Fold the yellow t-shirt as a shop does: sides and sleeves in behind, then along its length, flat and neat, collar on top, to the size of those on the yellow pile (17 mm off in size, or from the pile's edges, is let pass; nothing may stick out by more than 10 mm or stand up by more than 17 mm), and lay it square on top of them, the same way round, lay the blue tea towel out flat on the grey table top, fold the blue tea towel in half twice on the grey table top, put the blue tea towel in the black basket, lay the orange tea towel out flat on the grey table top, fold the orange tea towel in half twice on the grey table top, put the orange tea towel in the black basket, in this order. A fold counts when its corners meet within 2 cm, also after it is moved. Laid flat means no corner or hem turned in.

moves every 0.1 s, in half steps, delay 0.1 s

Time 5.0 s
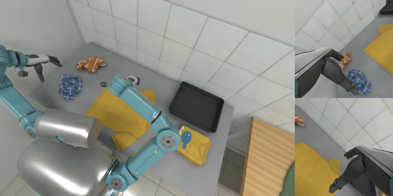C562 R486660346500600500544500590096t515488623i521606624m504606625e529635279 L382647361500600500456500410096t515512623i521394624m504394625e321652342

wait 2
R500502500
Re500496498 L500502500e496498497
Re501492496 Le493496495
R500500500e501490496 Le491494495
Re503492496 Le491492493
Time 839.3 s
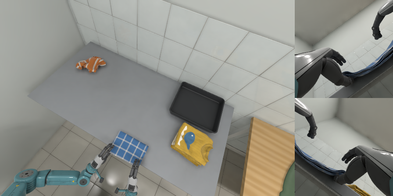C562 R498719257524520595505402520055t515512624i521581625m505582625e534706160 L460719277561521577487598484055t515489625i521419625m504418625e356716235

R500506500t500505500i500495500 L500506500t500495500i500505500m500505500
R500506500t500504500i500495500m500495500 L500506500t500496500i500505500m500505500
R500506500t500504500i500495500 L500506500t500496500i500505500m500505500
R500506500t500504500i500496500m500496500 L500506500t500496500i500505500m500505500
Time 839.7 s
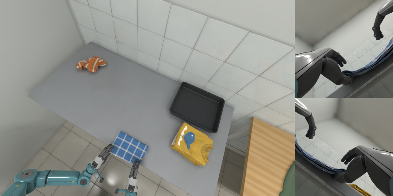C562 R498721257524521595505402520044t515516624i521575625m505575625e533707160 L459720277561521577487598484044t515484625i521425625m504425625e357716234

R500506500t500504500i500495500m500496500 L500506500t500496500i500505500m500505500
R500506500t500504500i500496500m499496500 L500506500t500495500i500505500m500505500
R500506500t500504500i500496500m499496500 L500506500t500495500i500505500m500505500
R500506500t500504500i500496500m500496500 L500506500t500495500i500505500m500505500
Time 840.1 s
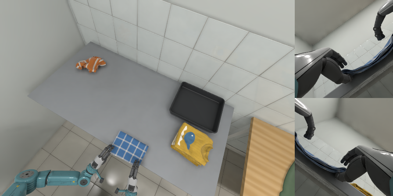C562 R498722257524520595505402520034t515521624i521569625m504571625e533707159 L459721277561521577487598484033t515479625i521431625m504431625e357716234

R500508500t500504500i500496500m500496500 L500506500t500495500i500505500m500505500
R500508500t500504500i500496500m500496500 L500506500t500494500i500505500m500505500
R500506500t500504500i500496500m500496500 L500506500t500494500i500505500m500505500
R500504500t500504500i500496500m500496500 L500506500t500494500i500505500m500505500
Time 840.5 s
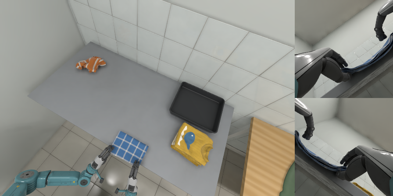C562 R498723257524520595505402520025t515525624i521565625m504566625e532708159 L459723277561521577487598484022t515474625i521437625m504437625e357717234

R500506500t500504500i500495500m500496500 L500506500t500494500i500505500m500505500
R500506500t500504500i500495500m500495500 Lt500493500i500505500m500505500
Rt500504500i500495500m500495500 L500502502t500493500i500506500m500506500
Rt500504500i500495500m500495500 Lt500492499i500506500m500506500
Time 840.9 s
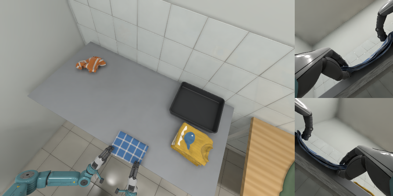C562 R498724256524520595505402520015t515530624i521559625m504561625e532708159 L459724276561521577487598484011t515469625i521443626m504443626e357717233

Rt500505500i500495500m500495500 L502500502t500491499i500506500m500506500
Rt500506500i500495500m500495500 Lt499491499i500506499m500506500
Rt500507500i500494500m500495500 Lt499492499i500506498m500506499
Rt500508499i500493499m500494499 Lt500490499
